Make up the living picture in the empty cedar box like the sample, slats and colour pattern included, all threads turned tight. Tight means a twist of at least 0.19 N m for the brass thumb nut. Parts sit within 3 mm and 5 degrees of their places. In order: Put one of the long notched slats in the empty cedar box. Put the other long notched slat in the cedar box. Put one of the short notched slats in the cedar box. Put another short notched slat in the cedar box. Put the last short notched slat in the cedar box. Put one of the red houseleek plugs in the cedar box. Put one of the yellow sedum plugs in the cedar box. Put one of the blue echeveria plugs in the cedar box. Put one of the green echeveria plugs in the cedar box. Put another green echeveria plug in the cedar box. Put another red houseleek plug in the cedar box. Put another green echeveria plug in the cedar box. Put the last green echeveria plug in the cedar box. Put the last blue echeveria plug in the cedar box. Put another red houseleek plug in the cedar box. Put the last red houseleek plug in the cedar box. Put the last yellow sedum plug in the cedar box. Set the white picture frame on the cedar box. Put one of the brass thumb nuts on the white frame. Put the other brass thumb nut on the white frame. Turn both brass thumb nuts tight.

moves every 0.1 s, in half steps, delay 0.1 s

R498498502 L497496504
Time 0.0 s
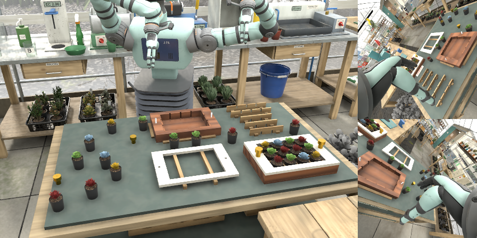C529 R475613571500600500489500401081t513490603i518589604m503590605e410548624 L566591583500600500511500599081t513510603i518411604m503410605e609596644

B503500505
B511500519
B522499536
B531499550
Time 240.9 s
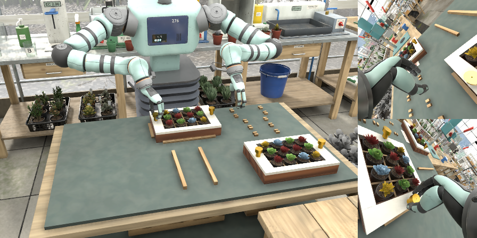C529 R478654531500600500567500426025t513518605i518555606m503555605e388600555 L554645537500600500465500594035t513484604i518436605m504436605e606611607

Rt500499500i500505500 L410504523500486500500i500499500
Rt500502500 L427504520500488500500i500498500
L448500514500492500500
L470498508500496500500
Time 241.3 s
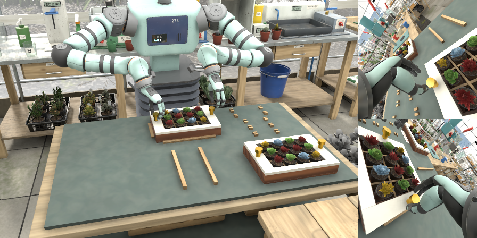C529 R478654531500600500567500426033t513516605i518562606m503562605e388600555 L536647542501600500456500590035t513484604i518436605m504437605e593616595

L487498506
hold
hold
hold
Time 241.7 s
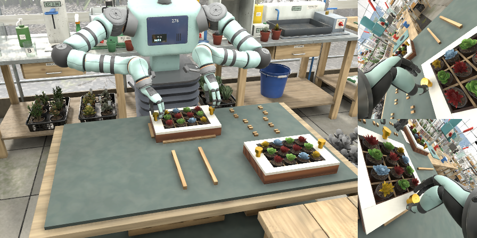C529 R478654531500600500567500426033t513517605i518562606m503562605e388600555 L533647542501600500456500590036t513484604i518436605m504437605e590617592

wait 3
L502498502
hold
hold
L501496504
hold
hold
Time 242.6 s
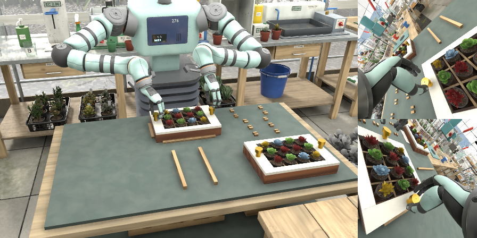C529 R478654531500600500567500426033t513517605i518562606m503562605e388600555 L533647542501600500455500590036t513484604i518436605m504437605e590617592

R496496501 L500512502500498502500t500499500i500501500
R494496501500494500500 L501524504t500494500i500504500m500502500
R495496503502458500500 L503526505t500499500i500501500m500500501
R497498504502418500500 L503522505t500493499i500504499m500502499
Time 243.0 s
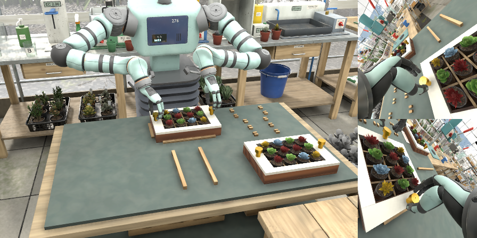C529 R477653531500600500568500427033t513517605i518562606m503562605e388599555 L533650543500600500455500589033t513483604i518437605m504437605e590619593

R499496504500402500500 L502512502t500502500i500500501m500501500
R500496500500402498500 Li500500501
R500496498500400498500
R502494500500400498500
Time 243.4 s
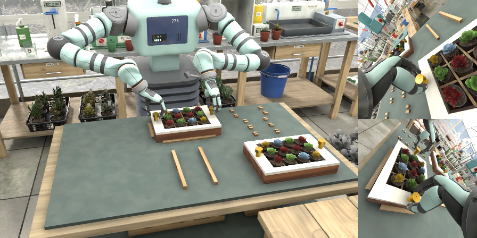C529 R477654531498600500597502476033t513517605i518562606m503562605e387592554 L534653543500600500455500589029t513480604i518439605m504438605e591620595

R502494502500400498500
R502496502500398498500
R502496502500398500500
R502496502500400500500
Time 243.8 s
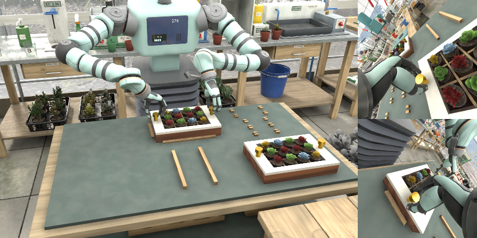C529 R477653531500600500587500550033t513517605i518562606m503562605e397596549 L534653543500600500455500589032t513483604i518439606m504438605e591620595

R501496504500400502500
R499498504500400502500
R500498502498400502500
R500498502498400502500
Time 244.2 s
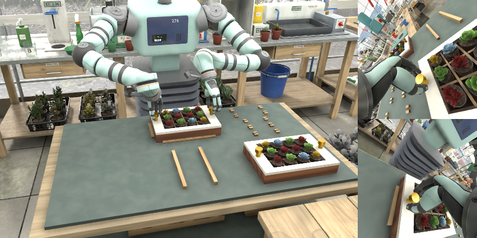C529 R477653531501600501519499598033t513517605i518562606m503562605e414596543 L534653543500600500455500589032t513483604i518439606m504438605e591620595

R498498502498398502500
R498496502498398502500
R500496500498400502500e550470494
R500498500498400502500e542460494
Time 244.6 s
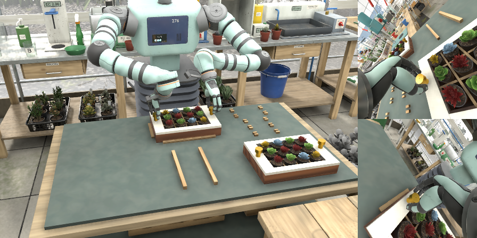C529 R477653531501600501445500584033t513517605i518562606m503562605e428594541 L534653543500600500455500589032t513483604i518439606m504438605e591620595

R498498502498400502500e527466497
R497496504498408502500e515476499
R499496504500444500500
R500496502500480500500 L497498504
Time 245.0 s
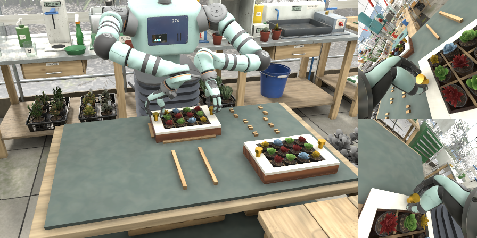C529 R477653531500600500403500524033t513517605i518562606m503562605e434586541 L534653543500600500455500589032t513483604i518439606m504438605e591620595

hold
hold
hold
hold
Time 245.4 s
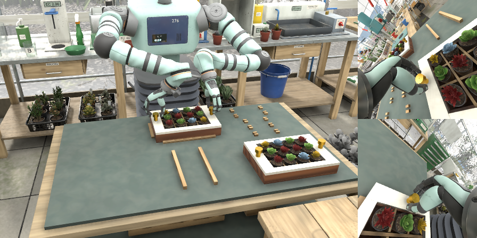C529 R477653531500600500401500515033t513517605i518562606m503562605e434586541 L534653543500600500455500589032t513483604i518439606m504438605e591620595

hold
R497498504 L498496502
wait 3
Rt500507500i500493500m501495500 Lt500496500i500507499m500505500
hold
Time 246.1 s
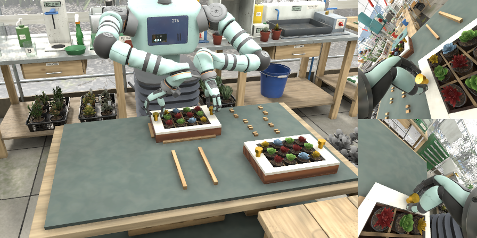C529 R477653531500600500401500516033t513517605i518562606m503562605e434586540 L534653543500600500455500589032t513483604i518439606m504438605e590620595

Rt500507500i500493500m500495500 Lt500496500i500507499m500505500
Rt500501499i500493499m500495500 Lt500497500i500505500m500505500
Ri500496499m500495500 Lt500497500i500499500m500505500
Ri500498499m500495500 Lt500502500m500505500
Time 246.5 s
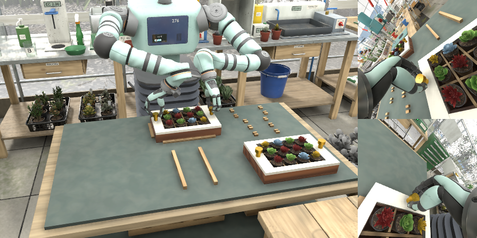C529 R477653531500600500401500516021t513522605i518555606m503556605e434586541 L534653543500600500455500589022t513479604i518445605m504444605e590620595

Rt500502500i500497500m500500499 Lt500501500i500502500m499500500
Rt501507499i500495499m500500499 Lt500496499i500505499m500501499
Rt501511498i499492498m500499499 Lt501491498i500508498m500502498
Rt501509498i499493498 Lt500493499i500506499
R500496502500526500500m500498499 L499496504500524500500i499506499
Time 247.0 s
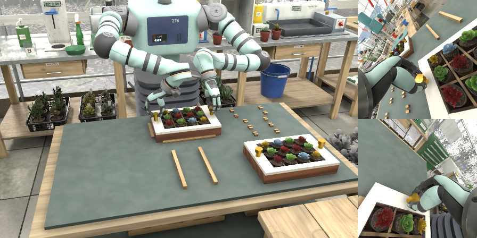C529 R477653531500600500401500516019t513522605i518553606m503554605e434586541 L534653543500600500455500589019t513478604i518446605m503446605e590620595

R499496504500570500500 L499496504502568500500m500502500
R499496504500598500500 L499498504502600500500t500494499
R500496502500608500500t501509498i500493498 L499498504500612502500t500493498i500508497m500503499
R500496502500610500500t501510498i500492498m500498500 L499498506500612502500t500492498
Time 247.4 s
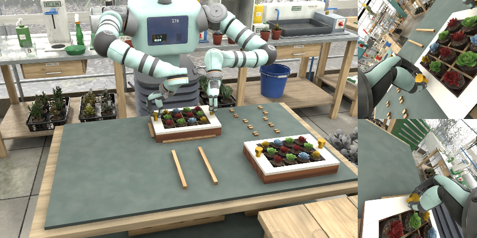C529 R477653531499600500424500565019t512522604i518553606m503554605e434584540 L534653543500600502508498600019t513477604i517445606m503446605e599616601

R500496502500610500500i499491497m500497499 L499498506500612502500i500509497
R498496502500610498500t502510497 L500498502500612502500
R497498504498608498500i499490497 L500496500500610502500i499508498
R498498502498608500500e414514514 L500496500500610502500e482496468
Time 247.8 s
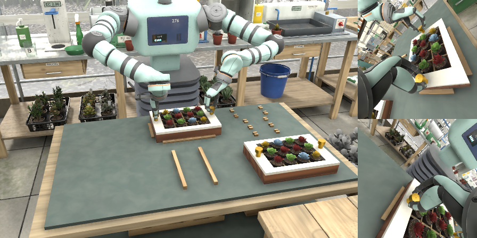C529 R477653531499600500489500599018t512523604i518554606m503554605e423585541 L534653543501600501573498568018t513477604i518446605m503446605e607606605

R498496502500608500500 L500496500500610502500
R498496502500608498500 L500496502502610502500
R498496500498608498500 L500496502502610502500
R498498500498610500500e433470528 L500496500500612500500
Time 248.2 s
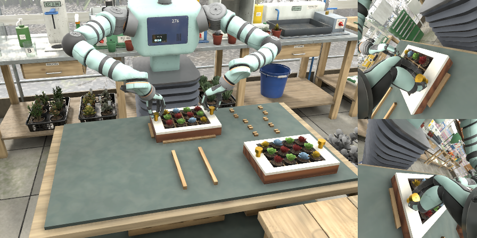C529 R477653531499600500566500575018t512523604i518553606m503554605e404586545 L534653543501600500600499492018t513477604i518446605m503446605e601605596

R498498502498610500500 L500496502500610500500
R498498502498598500500 L500496502500598500500
R498498502498578498500 L498496500500580498500
R497496504500562500500 L498496500498566498500
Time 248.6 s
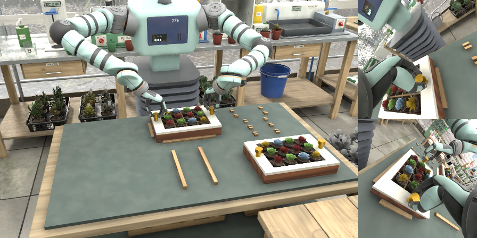C529 R477654531499600500600501497018t513524604i519554606m503554605e393576549 L534653543499600500557501418018t513477604i518446605m503447605e588603582

R499498506500558500500e484518507 L500496500498562498500
R499500506500572502500e464580515 L500496500500574498500t499493498i500507498m501502500
R497498504498592502500 L498496502498590498500t500492498i500508498e453474468
R496496501496604501500t504509498 L498496502498600500500m501503499e455456469
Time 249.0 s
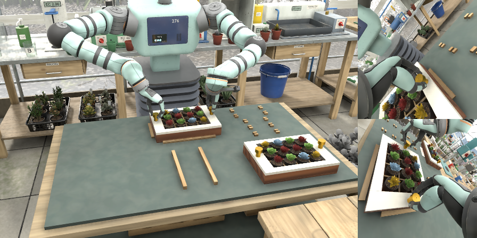C529 R477654531499600503584502447018t511524604i518553606m503554605e390579551 L534653543500600500506500400019t513477604i518446605m503446605e578599575

R500496500496608501500 L502496502500606500500t500491498m500503499e459444471
R500498500496610501500 L502496502500610498500e466444477
R500496502496608501500 L502496502498608498500e478458486
R500496502495574503500 L500496502500576500500
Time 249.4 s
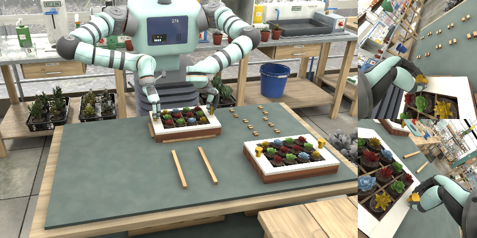C529 R477654531502600502518501402018t514523604i518553606m503553605e398590547 L534653543500600500431500427018t513478604i518447605m503447605e570588569

R502496502497530504500 L500496502500530500500
L499496504500506500500t500492498i499505498m500501499
L500496502
Lt500493499i500504499m500501500
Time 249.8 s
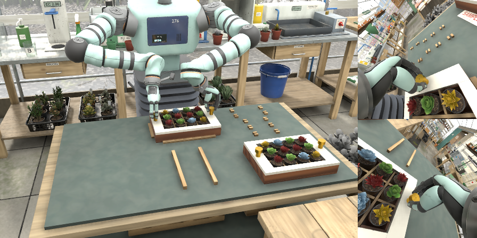C529 R477654531501600500494500400018t513523604i518553606m503553605e406591544 L534653543500600500416500446019t513478604i518447605m503447605e570586569

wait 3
Rt500510498m501498500 L504498503
hold
Lt501492497i499505498
Lt501490497
Lt501489497i499506498
Rt500507499i499494498m500499500 L501496504t501493498i500504499
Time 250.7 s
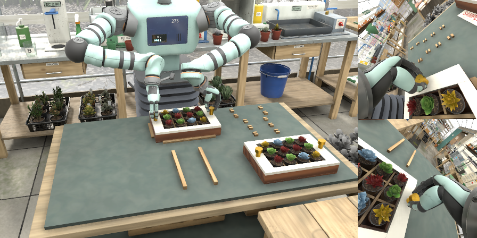C529 R477653531500600500495500400018t513522604i518553606m504554605e406591544 L534653543500600500416500446019t513478604i518447605m503447605e570586569

Rt500502500i500498500 Lt500498500i500501500m500501500
Rt500499500i500501500m500501500 Lt500501500i500499500m500499500
Rt500499500i500502500m500502500 Lt500501500i500498500m500498500
Rt500498500i500502500m500502500 Lt500502500i500498500m500497500
Rt500498500i500502500m500503500 Lt500502500i500497500m500497500
Rt500495500i500507500m500506500 Lt500504500i500494500m500493500
Rt500497500i500506499 Lt500503500
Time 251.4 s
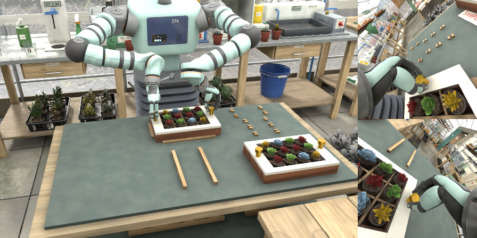C529 R477653531500600500495500400023t513520605i519556606m504556605e406591544 L534653543500600500416500446025t513482604i518445605m503444605e570586569

Ri499504499 Lt500501500
Lt500499500
R500496502500488500500 L500498502500486500500i500499500
R500496502500446500500 L502498502500444500500
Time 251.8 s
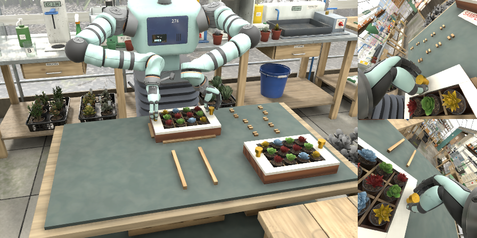C529 R477653531500600500495500400032t513517605i518561605m504561606e406591544 L534653543500600500416500446032t513484604i518440605m503439605e570586569

R499498504500408500500 L500496502500406500500
R499498504500392500500 L498496502500392500500
R499498504500388500500 L499496504498392500500
R499498504500390498500e464448517 L503498505498394500500
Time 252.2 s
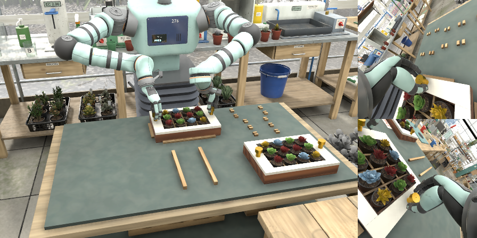C529 R477654531499600501541501409032t513517605i518562605m504561606e393589550 L534653543500600500452500412032t513483604i518439605m503438605e570584569

R503496505501396496500 L504498503500398502500
R502494500500410498500e521432488 L504498503500412502500
R501494496500424498500e521468488 L504498503500424502500e546500523
R501494496500428498500e509526494 L502498502500426502500
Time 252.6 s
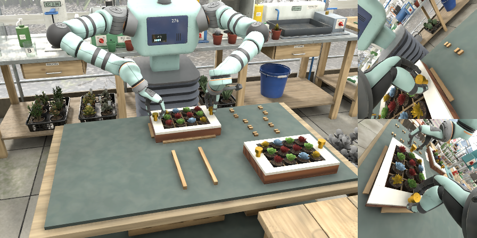C529 R477654532499600501594501466032t513517605i518562605m504561606e390577551 L534653543501600500529500404032t513483604i518439605m503438605e580585574

R500496502500414500500 L499498504500414500500e561514543
R499496504500396498500 L499496504500400500500
R503496505502390498500 L501496504498394502500
R503496505500390498500 L501498504498392502500
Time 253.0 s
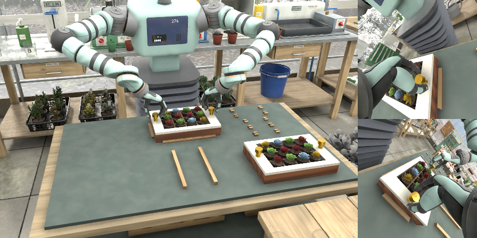C529 R476654531499600500593501538032t513517605i518562605m504561606e394585548 L534653543501600501586499449032t513483604i518439605m503438605e593585583

R501496504500388500500 L502498502498390500500e546462548
R500496502500392502500 L502500502498394500500
R500498502500410502500 L500496502498412502500e502432509
R498498502498430502500 L497494504500430502500e491444496
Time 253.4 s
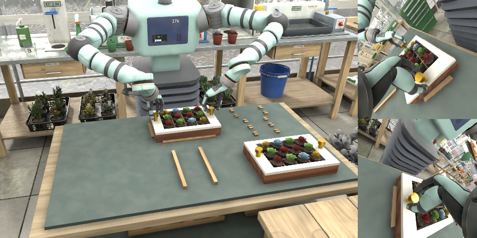C529 R477653531501600501534499594032t513517605i518562605m504561606e411590543 L535654543502600500596498529032t513483604i518439605m503438605e603577593

R498498502498438502500 L495496507502440502500e505494507
R498498502500432502500 L493498507500434500500e520560520
R500496502500416502500 L498498502498416498500e522588523
R502498502498404500500e558486495 L502496498498400500500
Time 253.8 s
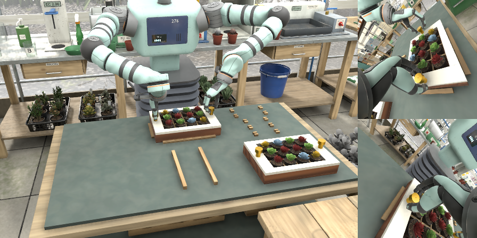C529 R477653531500600501482499598032t513517605i518562605m504561606e423589541 L534654544501600502570498572032t513483604i518439605m503438605e605576595

R500498502498396500500 L501494496496392501500
R498496502498392502500 L498494498496390499500
R498496502498392502500e524496501 L496496499498390498500
R498498502500406500500e512488500 L496498501498404498500
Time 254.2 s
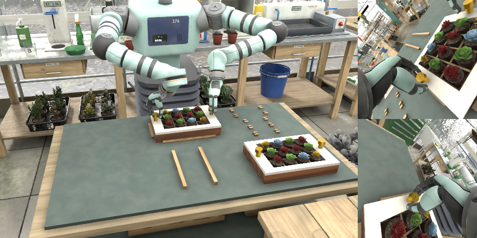C529 R477653531500600500418500557032t513517605i518562605m504561606e433587540 L534653543499600501498499600032t513483604i518439605m503438605e602589592

R498498502500448500500 L496496501498446498500
hold
R500498502500498500500
R500498502500500500500 L502498502500500498500
